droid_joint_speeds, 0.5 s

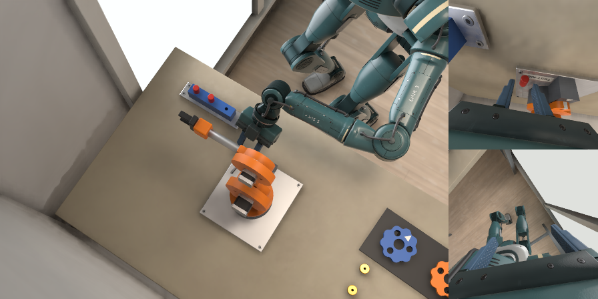R joints 6 137 40 135 -27 81 -125, 218 -188 287, 0 0 -100, 0 -100 0, 110. L joints 75 36 -85 98 38 -84 -95, 584 182 41, 59 22 -77, -34 94 1, 36. Torso joints 361. Base. Camera 796 546 1548, -11 -26 -96, -85 53 -5

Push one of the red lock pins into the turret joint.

[0.00, 0.00, 0.00, 0.00, 0.00, 0.00, 0.00, 0.00, -0.03, -0.02, -0.01, -0.10, -0.01, 0.07, -0.02, 0.68, 0.000, 0.000, 0.000, 0.000]
